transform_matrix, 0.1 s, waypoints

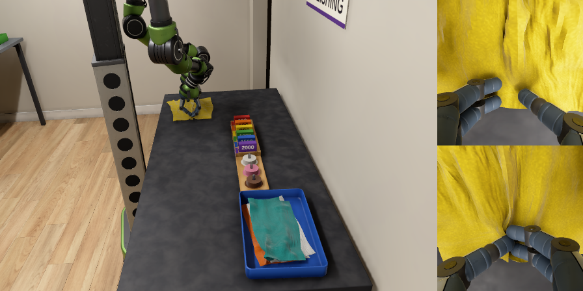R 190 62 17, 1 0 -100, 98 -17 1, 0, tips 0 -4 140, 12 5 143, -12 7 143. L 221 245 17, 1 0 -100, -98 17 -1, 18, tips 0 18 145, 12 -18 146, -12 -17 146. Base. Camera 2 -1469 737, 17 85 -50, 97 -23 -5
right matrix: 0.174 0.985 0.010 0.190 0.985 -0.174 0.004 0.062 0.006 0.009 -1.000 0.017; gripper: 0.000; thumb: 0.000 -0.004 0.140; index: 0.012 0.005 0.143; middle: -0.012 0.007 0.143
left matrix: -0.173 -0.985 0.009 0.221 -0.985 0.173 0.001 0.245 -0.002 -0.009 -1.000 0.017; gripper: 0.018; thumb: 0.000 0.018 0.145; index: 0.012 -0.018 0.146; middle: -0.012 -0.017 0.146
base: 0.000 0.000 0.000

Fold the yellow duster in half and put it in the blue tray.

right matrix: 0.179 0.984 0.010 0.190 0.984 -0.179 0.004 0.062 0.006 0.009 -1.000 0.015; thumb: 0.000 -0.008 0.143; index: 0.012 0.004 0.145; middle: -0.012 0.009 0.145
left matrix: -0.173 -0.985 0.007 0.221 -0.985 0.173 0.000 0.245 -0.001 -0.007 -1.000 0.015; gripper: 0.032; thumb: 0.000 0.026 0.147; index: 0.012 -0.023 0.148; middle: -0.012 -0.024 0.148
